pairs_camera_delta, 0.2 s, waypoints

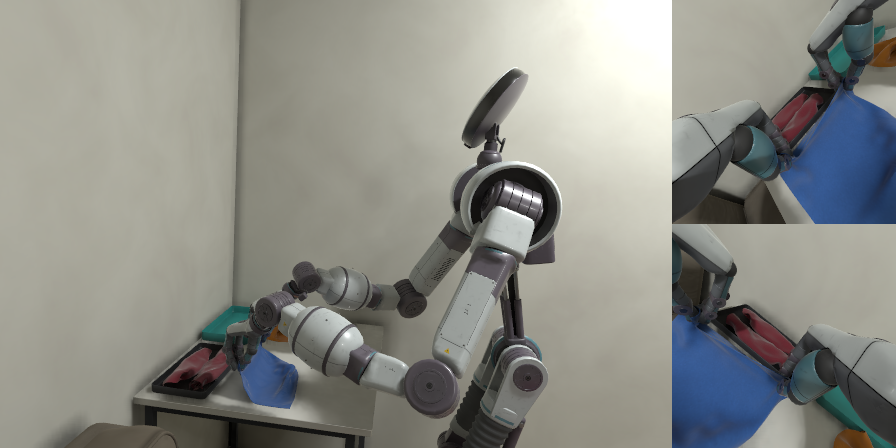R -252 375 1520, -18 97 14, -98 -18 -6, 0, tips 20 49 152, 28 65 155, 6 64 154. L -280 405 1326, -17 96 22, 82 26 -51, 0, tips 21 -50 152, 29 -65 155, 6 -63 154. Base. Camera 704, 6 -99 -14

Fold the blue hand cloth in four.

R: position x=-17 y=+2 z=+5 rotation rx=+0.1 ry=+0.0 rz=+0.1 thumb thumb_x=+4 thumb_y=+20 thumb_z=-8 index index_x=+1 index_y=-16 index_z=-7 middle middle_x=+0 middle_y=-7 middle_z=-3 | L: position x=-17 y=+4 z=+2 rotation rx=+0.1 ry=-0.4 rz=+0.1 thumb thumb_x=+3 thumb_y=-20 thumb_z=-8 index index_x=+0 index_y=+16 index_z=-6 middle middle_x=+0 middle_y=+6 middle_z=-3 | base forward=+0 left=+0 turn_left=+0.0
